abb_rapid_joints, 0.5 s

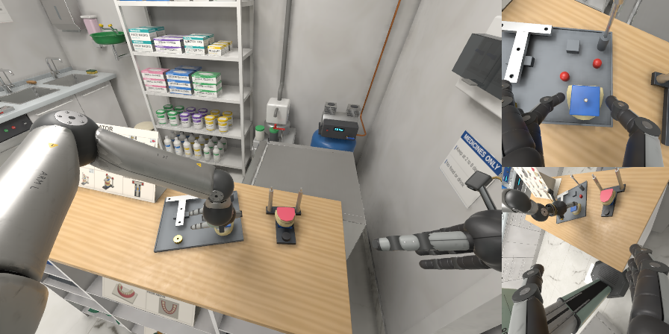R joints 54 75 -18 139 -77 28 -129, 393 -186 364, 20 64 -74, 42 -74 -52, 126, tips 0 -75 145, 23 74 147, 0 74 147, -23 74 147. L joints 98 34 -124 111 -64 -38 -82, 581 234 85, 52 21 -83, 38 -93 0, 62, tips 0 41 145, 23 -102 129, 0 -39 147, -23 -99 132. Torso joints 857. Base. Camera 138 20 696, 76 19 -62, 24 -97 0
T_ROB_R: MoveAbsJ [53.9,75.2,-17.9,139.3,-76.7,28.5,-129.0], vmax, fine, tool0;
T_ROB_R: g_MoveTo 126.1;
T_ROB_R: Set_thumb [0.0,-75.3,145.1];
T_ROB_R: Set_index [23.0,73.7,146.7];
T_ROB_R: Set_middle [0.0,73.7,146.7];
T_ROB_R: Set_ring [-23.0,73.7,146.7];
T_ROB_L: MoveAbsJ [98.2,33.8,-124.0,110.5,-64.4,-37.6,-82.3], vmax, fine, tool0;
T_ROB_L: g_MoveTo 62.1;
T_ROB_L: Set_thumb [0.0,40.7,145.0];
T_ROB_L: Set_index [23.0,-102.4,129.1];
T_ROB_L: Set_middle [0.0,-39.1,146.6];
T_ROB_L: Set_ring [-23.0,-99.1,132.2];
Set_torso [857.0];
Set_base [0.0,0.0,0.0];

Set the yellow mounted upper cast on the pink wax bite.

T_ROB_L: MoveAbsJ [95.6,33.2,-125.0,108.6,-61.4,-39.7,-84.0], vmax, fine, tool0;
T_ROB_L: g_MoveTo 49.9;
T_ROB_L: Set_thumb [0.0,34.2,145.0];
T_ROB_L: Set_index [23.0,-102.2,128.5];
T_ROB_L: Set_middle [0.0,-32.5,146.6];
T_ROB_L: Set_ring [-23.0,-102.2,129.4];
Set_base [0.1,0.0,0.0];
